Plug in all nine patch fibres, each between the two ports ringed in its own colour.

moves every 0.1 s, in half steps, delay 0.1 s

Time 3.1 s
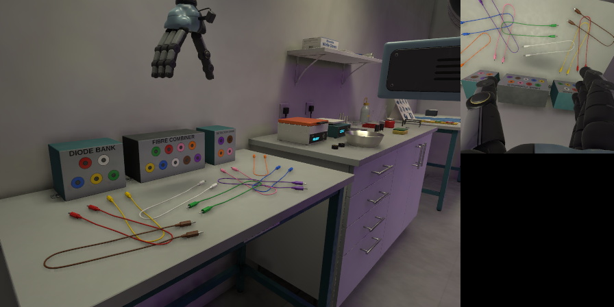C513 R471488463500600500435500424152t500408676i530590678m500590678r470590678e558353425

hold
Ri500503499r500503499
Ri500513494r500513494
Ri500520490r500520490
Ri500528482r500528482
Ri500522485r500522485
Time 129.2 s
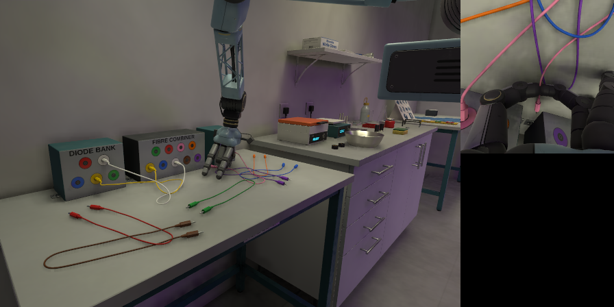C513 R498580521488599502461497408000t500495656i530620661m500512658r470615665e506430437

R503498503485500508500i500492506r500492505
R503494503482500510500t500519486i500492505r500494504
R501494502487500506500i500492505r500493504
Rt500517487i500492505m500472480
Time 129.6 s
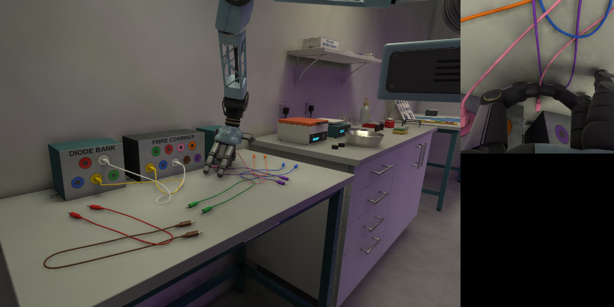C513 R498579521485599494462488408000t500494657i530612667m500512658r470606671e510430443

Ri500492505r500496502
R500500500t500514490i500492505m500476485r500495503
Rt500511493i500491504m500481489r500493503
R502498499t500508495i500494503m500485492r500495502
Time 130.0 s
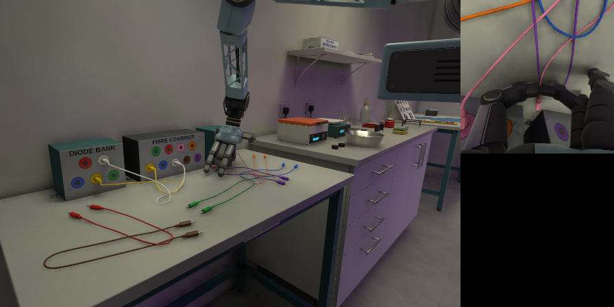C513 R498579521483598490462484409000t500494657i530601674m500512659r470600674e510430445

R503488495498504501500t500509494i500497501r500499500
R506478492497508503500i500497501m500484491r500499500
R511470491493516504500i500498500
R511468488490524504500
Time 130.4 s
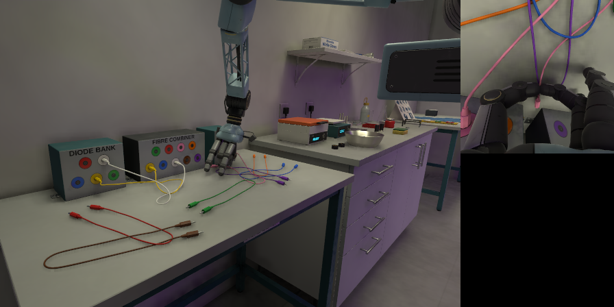C513 R499577520482598489460483410000t500494658i530596676m500513659r470595676e511428445

R511482488488530505500
R511498488491534505500t500511492i500501500m500482489
R514512485494542505500t500513491m500478487
R514518480495546504500t500515489m500475484
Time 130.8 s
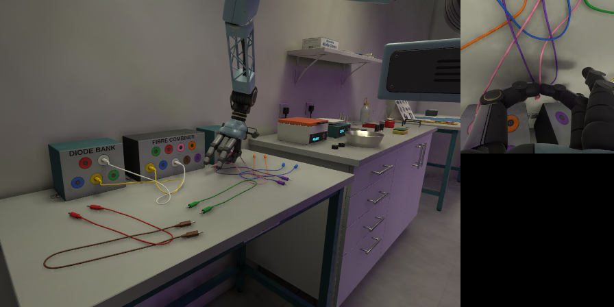C513 R501573518476596487443475422000t500494658i530594676m500512659r470594677e513423446

R514520480497538503500t500517487m500472481
R511516485500524500500t500519485m500470478
R506512489500512500500t500520484m500468476
R503506492
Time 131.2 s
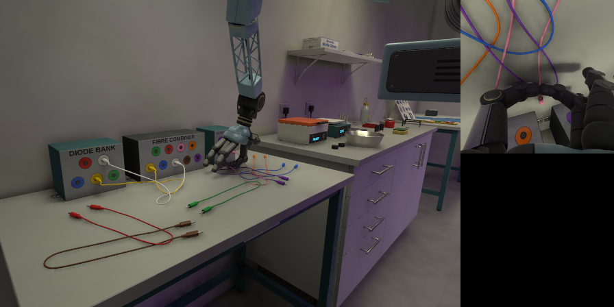C513 R504577514471595492425473440000t500494658i530595676m500512659r470594677e513422445

Rt500517487i500497501m500472481r500498501
R502500499500500500500t500514490i500494502m500477485r500494502
R500500500t500511492i500494502m500482489
Rt500510494i500497501m500484491r500497501
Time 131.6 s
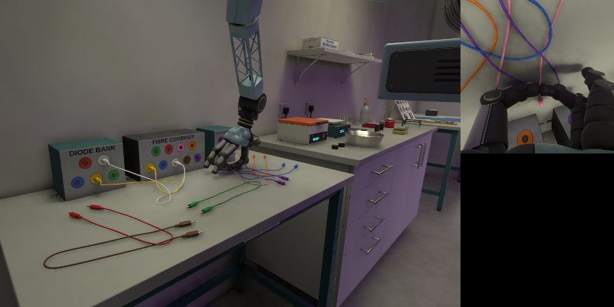C513 R504577513471595493423472442000t500494658i530592677m500512660r470592677e513422445

Ri500501500r500502499
Rt500508494i500505498m500486492r500505498
R500498500t500499497i500515493m500494495r500516493
R500496500t500487501i500528484m500505499r500523488
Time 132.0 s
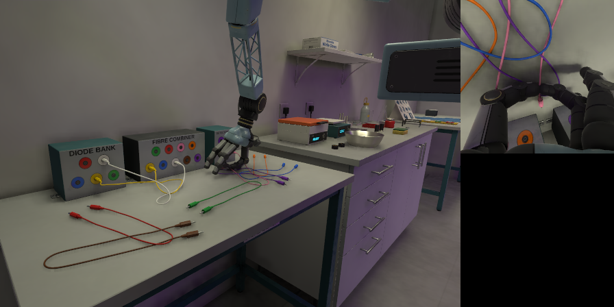C513 R504577513471595493423473442000t500494658i530591678m500512660r470591678e513422445

R500494500t500483500i500522488m500510500r500520489
R502492499t500483500i500516489m500511501r500516489
R502488499t500490499i500511491m500507501r500515489
R500486500t500496500i500506495
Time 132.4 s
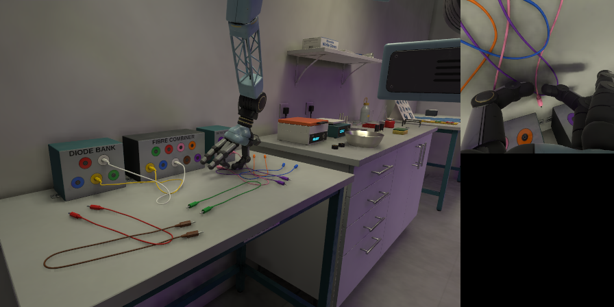C513 R504576513471595493423473442016t500480658i530617663m500519660r470613666e513421445

R500484500t500499500i500509492
R500486500i500505496
Ri500503497
hold
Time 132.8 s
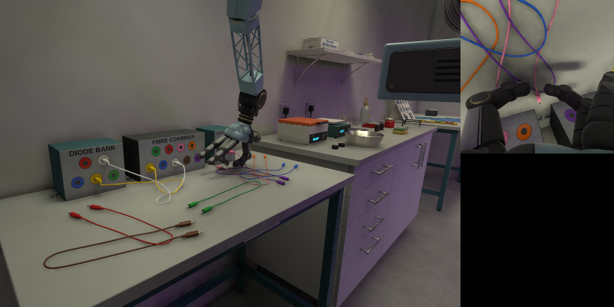C513 R504573513471595493423473442023t500476658i530623659m500522660r470624658e514419444

hold
R500496500
R501482502
R498468504
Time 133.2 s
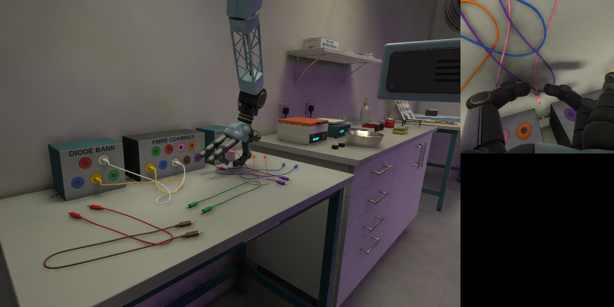C513 R504573513471595493423473442023t500476658i530624657m500522660r470624657e514418444

R491462508508498501500
R483466515517492501500
R475480520530486503500
R470496526539482505500
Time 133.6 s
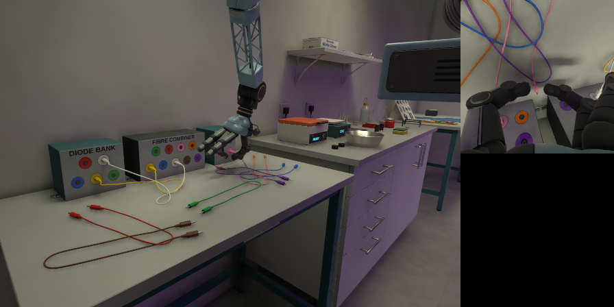C513 R502566515471596498425475439023t500476658i530625657m500522660r470624657e514413440

R474514522541480507500e482510473
R483526517535482507500e477528477
R491538511524488506500e478540487
R495538507e483542496
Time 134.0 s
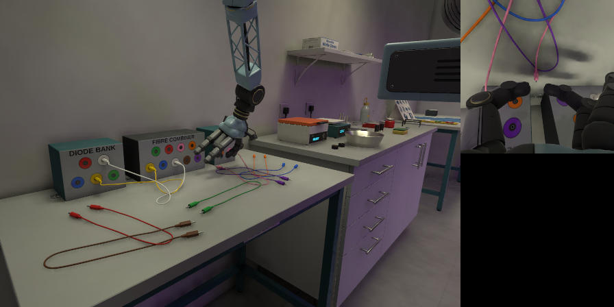C513 R497568520465592518435490425023t500476658i530625657m500522660r470624657e511414435

R500532503504498502500e489532499
R500520500e493520501
R500510500e496508498
Re500500500
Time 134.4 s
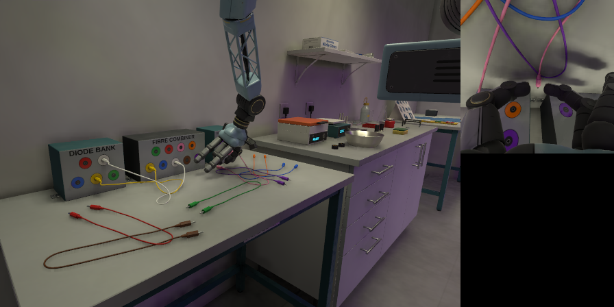C513 R496574521464591522437493423023t500476658i530625657m500522660r470624657e508421435

hold
hold
Rt500502500m500498500
R497504500t500501500m500499500
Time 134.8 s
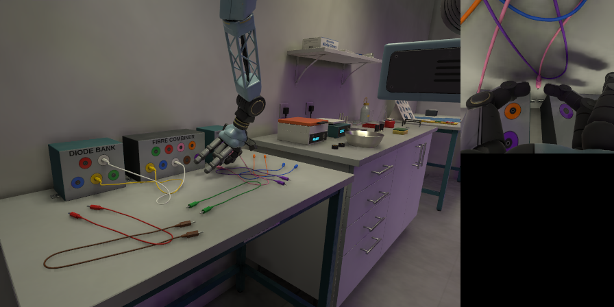C513 R496574521464590522437493423023t500476658i530625657m500522660r470624657e508421435

R493506501t500506498i500497503m500491496r500498502
R490508501t500502500i500501500m500498500r500500499
R490506501t500503499i500499501m500494498r500499501
R492508499t500498501i500501499m500502502r500501499
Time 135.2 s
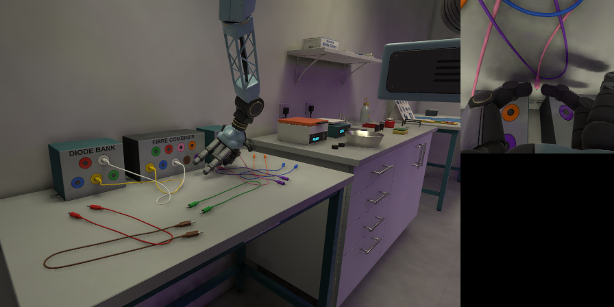C513 R495576521463590522437493423014t500479657i530624657m500517658r470623659e508422436

R494508500t500499500m500500501
R499510498t500506497i500499501m500491496r500500499
R500510500501502502500t500501500i500502498m500500501r500502498
R501510502t500501501m500502501r500503497
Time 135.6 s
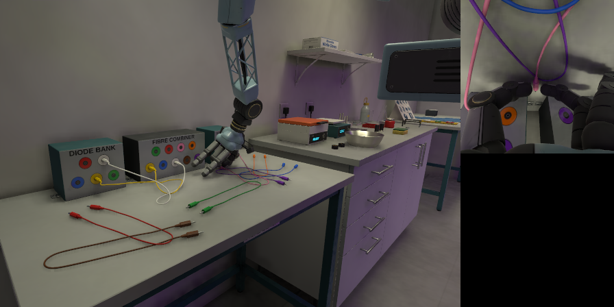C513 R494578521463590522437493423009t500480656i530622659m500513658r470621660e508423436

R500508500500500500500r500503497
R500508500i500502498r500505496
R500500500i500502498
Ri500503498r500503497
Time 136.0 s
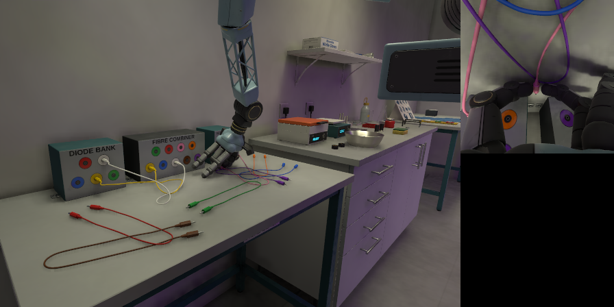C513 R494579521463590522437493423013t500481657i530623659m500517660r470620661e507425436

Ri500503497r500504496
Ri500503497
hold
hold
Ri500500501r500503497
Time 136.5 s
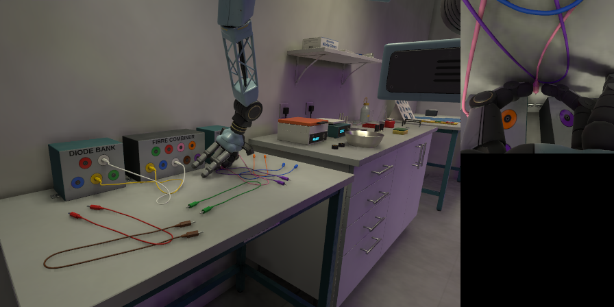C513 R494579521463590522437493423014t500480658i530625656m500517660r470621660e507425436

Rt500504500m500496500
Rt500505500
Rm500495500r500504496
Rt500504500m500495500
Rt500499500m500499500
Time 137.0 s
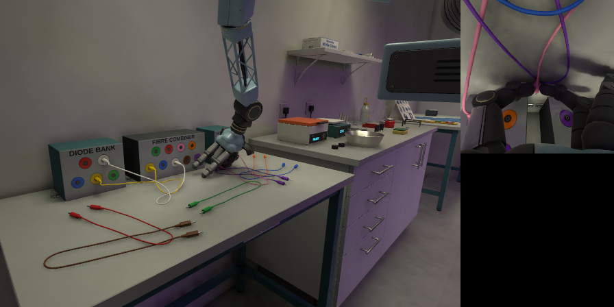C513 R494579521463590522437493423007t500484658i530624657m500514660r470620661e507425436

Rt500501499i500499501m500496498r500503497
Rt500503498i500498501m500495497r500502498
Ri500498502r500502498
Ri500498502r500502498
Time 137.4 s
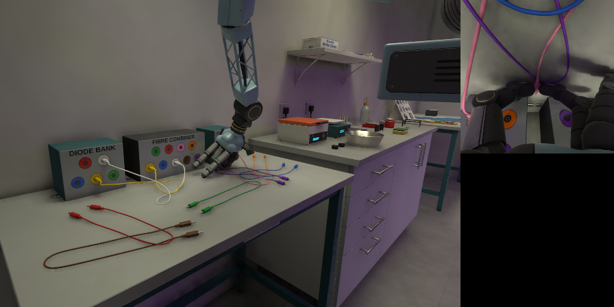C513 R494579521463590522437493423005t500484658i530623658m500513660r470619662e507425436

Ri500495504
Ri500498502
hold
R501500502i500498502
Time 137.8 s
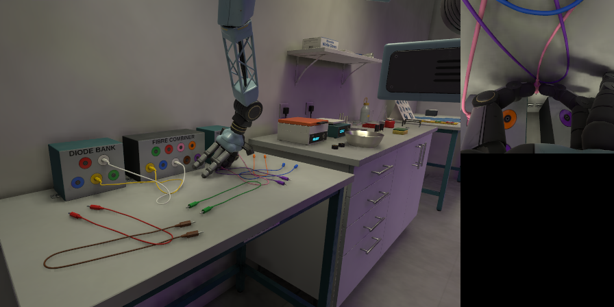C513 R494579521463590522437493423005t500484658i530622660m500513660r470617664e507424436

Ri500499501
hold
R502496499t500504498i500498501m500494497r500504497
R502482493
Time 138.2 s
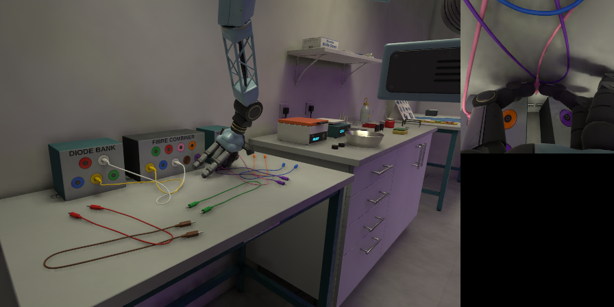C513 R494579521463590522437493423005t500484658i530622660m500513660r470617664e508424436

R501466483498500501500t500505498i500498502m500493497r500503498
R498454459494500505500t500505497i500495504m500492496r500501499
R496446437485502510500t500506497i500492506m500491496r500498501
R488442423475504520500i500494504m500490495r500497502
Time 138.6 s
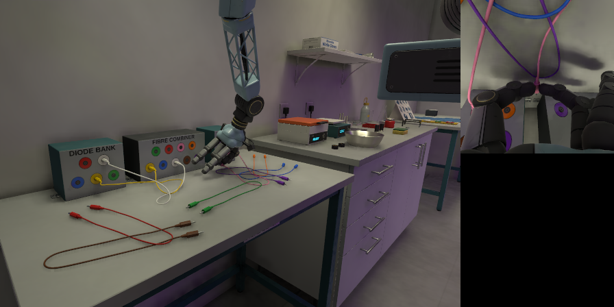C513 R494573517462590521437491423005t500484658i530619662m500513660r470619662e509418434

R481442421467506526500t500507496i500495503m500489494r500495504e538434519
R474448422461506532500t500508496i500495503m500488494r500493505e542450535
R465452427458506534500m500488493r500494504e544464547
R457458436455506537500t500509495i500498502m500487493r500498501e544482560
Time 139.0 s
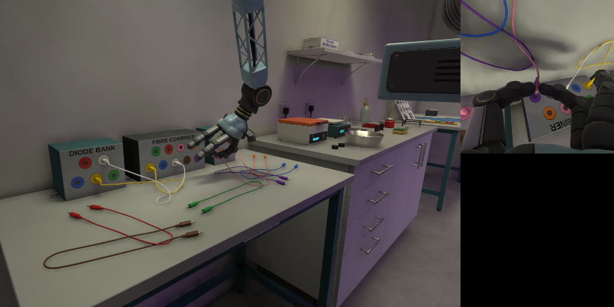C513 R490561501447585505438465430004t500484658i530611667m500512660r470614665e515404436

R454464447455506540500m500486492r500498501e541502568
R453474464456504538500t500510494i500501500m500485491e535524573
R454484481464504535500
R459496499476502524500m500484491
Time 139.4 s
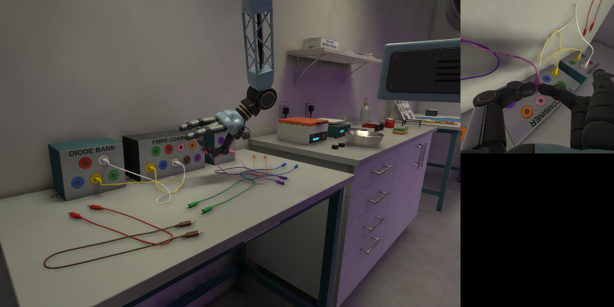C513 R480553489427567485448431449004t500485658i530610669m500512660r470610668e523403448

R465504509486500515500
R475508511t500511493i500501499m500482490r500499501
R486508512t500512493m500481489r500498501
R495506507t500513492i500498501m500481488r500495503
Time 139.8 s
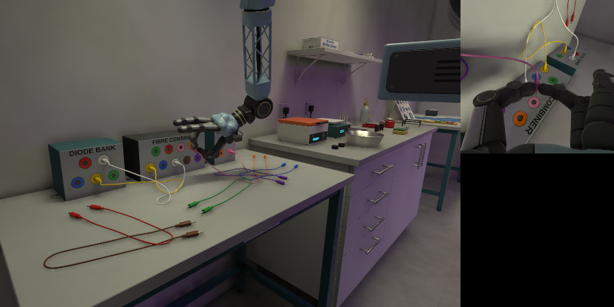C513 R472553489420555478457420458004t500485658i530610668m500512660r470610668e525410455

Rt500511493i500494504m500483489r500493504
Ri500492505r500492505
Ri500492505r500492504
Rr500493503
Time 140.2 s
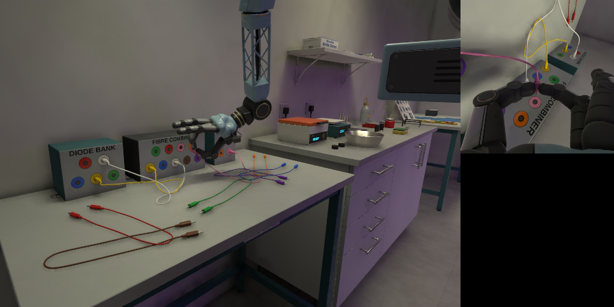C513 R472554490420555478457420458004t500485658i530606671m500512661r470603672e525411456

Ri500496502r500495502
hold
Ri500498501r500498501
R498498501499500498500i500497501
R492498509496490493500
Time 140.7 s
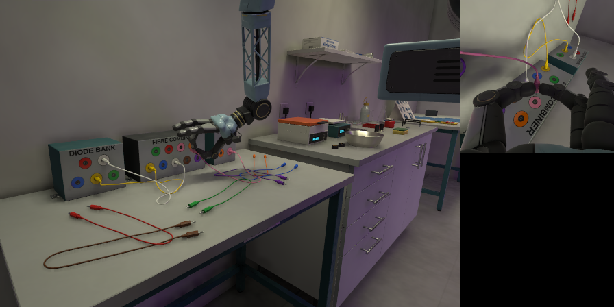C513 R472553490420555478457420458004t500485658i530600674m500512661r470596675e525411456

R485498519494482487500
R478498530493478483500t500513492i500497501m500481488
R475498532493480483500t500511493m500482489
R477498525t500513492m500481488
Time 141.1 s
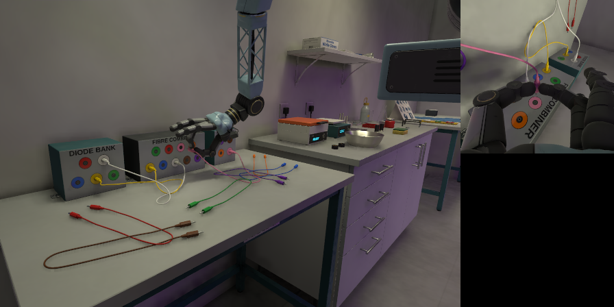C513 R469553494427560468455422456004t500485658i530597675m500512661r470595676e524413456

R482500519t500511493m500482489
R486498515500500500500
R489498512
R489500512
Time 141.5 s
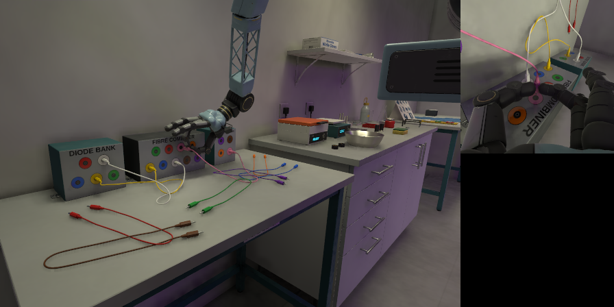C513 R465553498432563463454423456004t500485659i530595676m500512661r470595676e523416456

R491500511
hold
R498500501
hold
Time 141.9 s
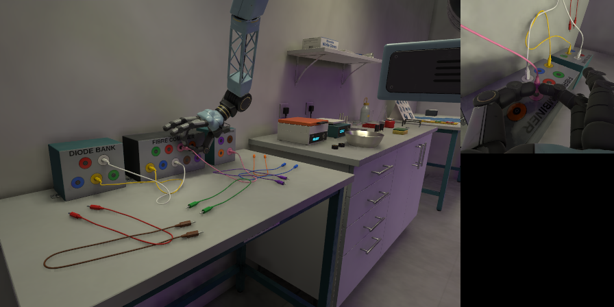C513 R463553500432563463454423456004t500485659i530595676m500512661r470595676e523417457

hold
R498500501
R497500503
R495500504
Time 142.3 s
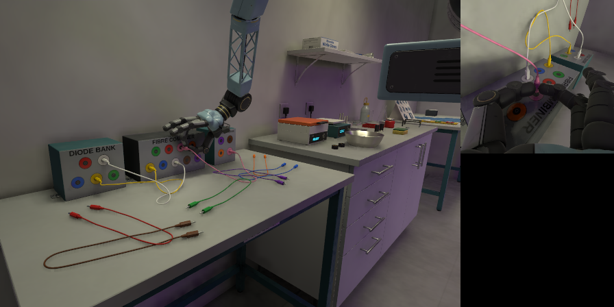C513 R463553500432563463454423456004t500485658i530595676m500512661r470595676e523417457

R495498504
R494498505t500512492m500481487
R494500505t500515491m500478485
R495500504t500517489m500475482
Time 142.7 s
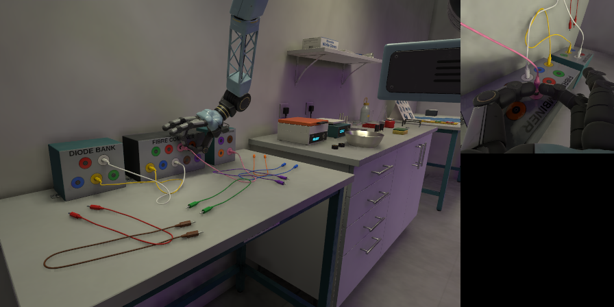C513 R462553501432563463454423455004t500485658i530595676m500512661r470595676e523418457

Rt500519487m500472479
Rt500520486m500469476
Rt500522484m500466473
Rt500517488m500473480
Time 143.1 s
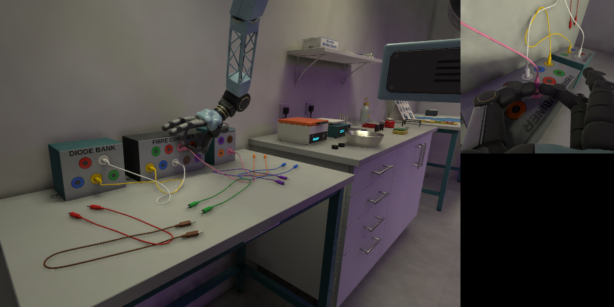C513 R462553501432563463454423456004t500485659i530595676m500512661r470595676e523418457

R498500501501502502500t500506496m500490494
R498500501501504502500t500500499m500501500
R498500501501504502500t500499499
R500500500501502502500t500499500m500502500
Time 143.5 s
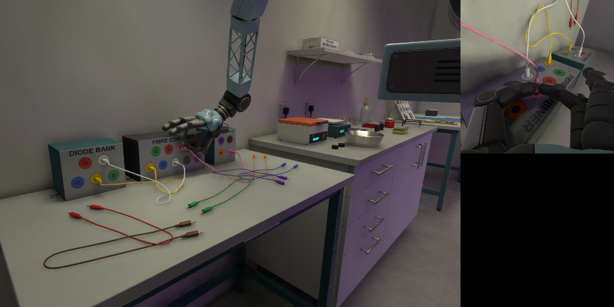C513 R462553501431563464453423456004t500485659i530595676m500512661r470595676e523418457

R500502497501502502500t500498500m500502500
R502500496501502502500t500496500m500504500
R511500485503504503500t500496500i500511494m500504500r500511494
R523502475504508505500i500517491r500517491
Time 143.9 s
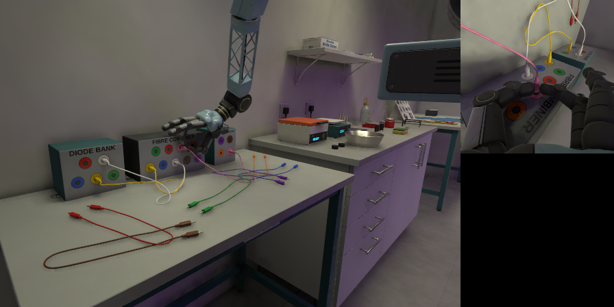C513 R462553501430562466454423456007t500483658i530595676m500514661r470595676e523417457

R525504468508516509500t500499500i500517490r500517490
R520504469513522512500i500516489m500500499r500516490
R514504480509516508500i500514490r500514490
R505500493504508502500r500511492
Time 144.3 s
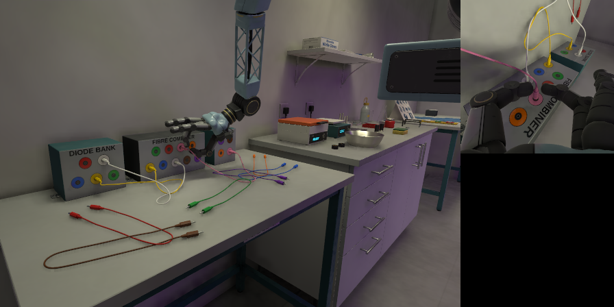C513 R466554495423559477454423456013t500481658i530613666m500517661r470613666e524412455

Ri500507495
R500500500r500503497
Ri500501499
Ri500502498
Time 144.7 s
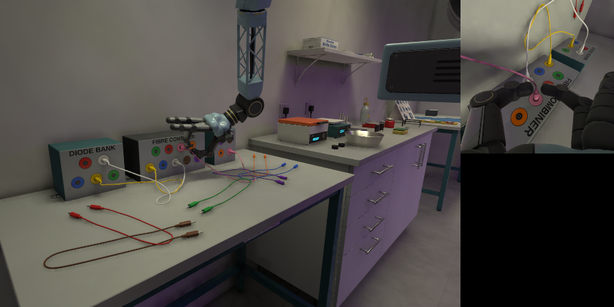C513 R466554494422559481453423456012t500481658i530623658m500516660r470623658e524410454

Rt500504499i500502498m500497500
Rt500505499m500495500
hold
Rt500504500m500495500
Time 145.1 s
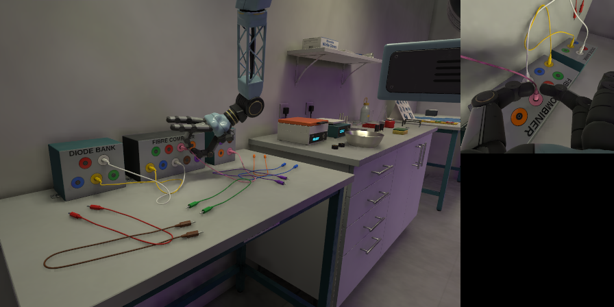C513 R467554494422559481453423456006t500484658i530622659m500514660r470625657e524410454

Rt500504500m500495500
Rm500495500
Rt500504500m500495500
Rt500504500m500495500
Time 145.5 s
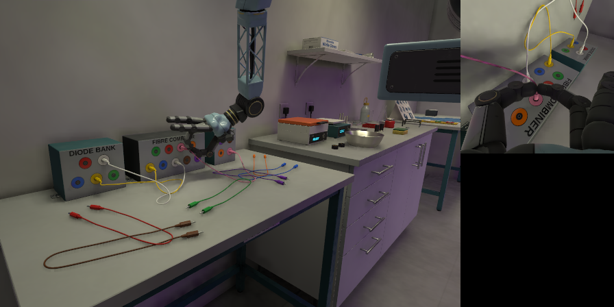C513 R467554494422559481453423456000t500487658i530622659m500508660r470625657e524410454

R498500501t500504500m500495500
R494500505t500505499m500495499
R489500509t500501499m500498498
R483498515t500509494i500500499m500485490r500496503
R482498519t500517488i500497503m500473480r500493506
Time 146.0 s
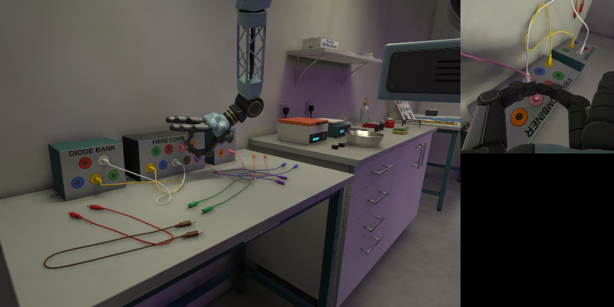C513 R466554495422559481453423457000t500489659i530622659m500507662r470625657e524411454

R482498519t500522484i500493505m500466471r500493506
R483496517i500493506r500492506
R482496516i500492506r500492506
R482496516i500492505m500466472r500492506
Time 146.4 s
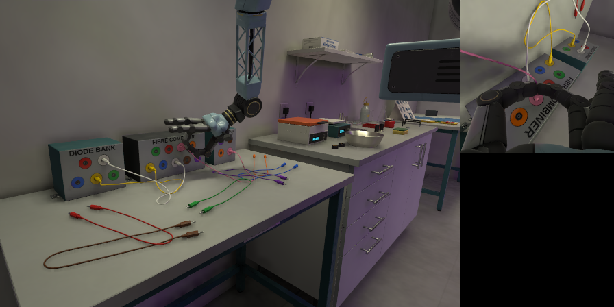C513 R465555496422560480452423457000t500490658i530615665m500507660r470617663e524412455

Ri500492505r500492505
Ri500494504r500492505
R486496512t500518487i500499501m500470476r500496502
R495500504t500506494i500508495m500486489r500507496
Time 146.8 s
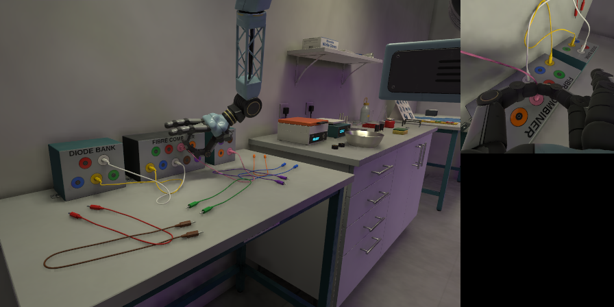C513 R465555496422560481452423457000t500490657i530607671m500507660r470607670e524412455

R503500500500500500500t500492499i500516488m500507498r500515490
R507496502t500487501i500515488m500515500r500517488
R514488507t500486501i500510491m500518500e502494499
R524480509t500490501i500508493m500513501r500506495
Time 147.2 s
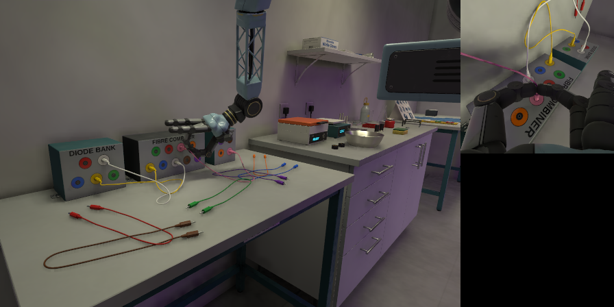C513 R465554496422559481452423457003t500485657i530618663m500511658r470619662e524411455

R528474499t500496501i500508493m500505501
R532470485t500499500i500505496m500500501
R531474465502494499500i500502498
R525486443505486496500
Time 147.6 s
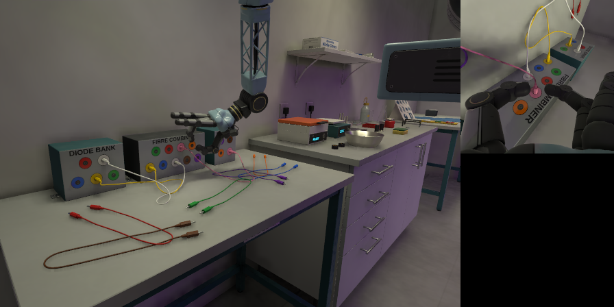C513 R471549495422559481452423457024t500476658i530624657m500523660r470624657e526406454

R516500427511472491500
R511512416517458485500
R508518413521448484500
R505520415525444486500
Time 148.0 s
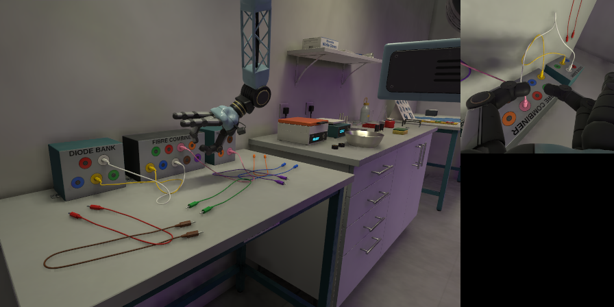C513 R475549481430565472457430443023t500476658i530624657m500522660r470625657e523401447

R502522418528442489500e459500427
R502526418529440491500
R501528416529440493500
R501528419529440496500
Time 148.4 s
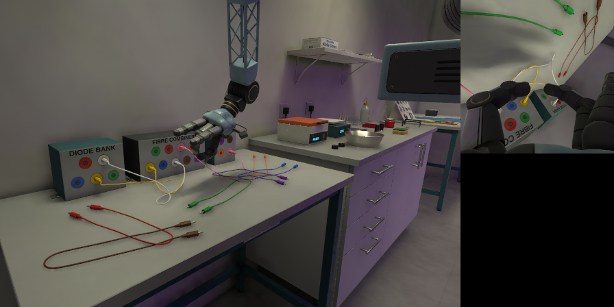C513 R477554463449577461482446418023t500476658i530624657m500522660r470625657e516400432

R502528424530440500500
R502530426531438505500
R503530431531438508500
R503530436529438512500
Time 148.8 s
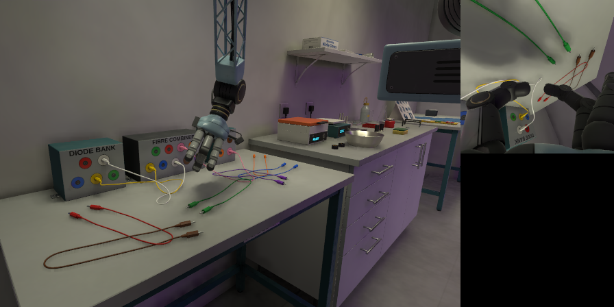C513 R478560447466585460521466408023t500476658i530624657m500522660r470625657e510400418

R502532445526440514500
R503534452523446514500e483514459
R501536462516460512500e482520471
R500536473509476508500
